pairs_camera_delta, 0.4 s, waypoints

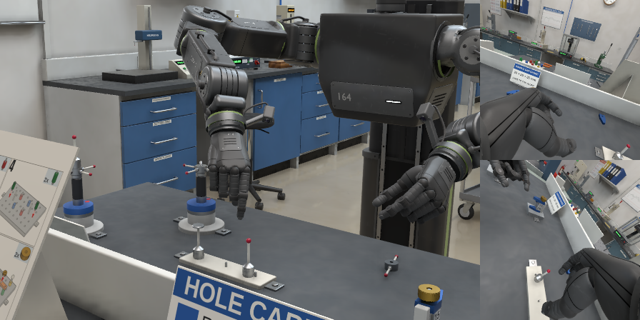R -3 73 984, 0 97 25, 13 25 -96, 33, tips 13 8 105, 12 70 105, 5 36 62, -8 34 55, -18 33 50. L 208 68 899, -83 52 18, 5 -24 97, 27, tips 12 -12 104, 13 -67 105, 5 -37 63, -8 -34 56, -18 -33 50. Base. Camera 416, 1 -97 -24

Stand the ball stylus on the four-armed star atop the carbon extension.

R: position x=+14 y=+35 z=-34 rotation rx=-0.9 ry=+0.5 rz=+0.2 grip=+1 thumb thumb_x=+0 thumb_y=+0 thumb_z=+0 index index_x=+0 index_y=+0 index_z=+0 middle middle_x=+0 middle_y=+0 middle_z=+0 ring ring_x=+0 ring_y=+0 ring_z=+0 little little_x=+0 little_y=+0 little_z=+0 | L: position x=+0 y=+0 z=+0 rotation rx=+0.0 ry=+0.0 rz=+0.0 grip=-1 thumb thumb_x=+0 thumb_y=+0 thumb_z=+0 index index_x=+0 index_y=+0 index_z=+0 middle middle_x=+0 middle_y=+0 middle_z=-1 ring ring_x=+0 ring_y=+0 ring_z=-1 little little_x=+0 little_y=+0 little_z=+0 | base forward=+0 left=+0 turn_left=+0.0
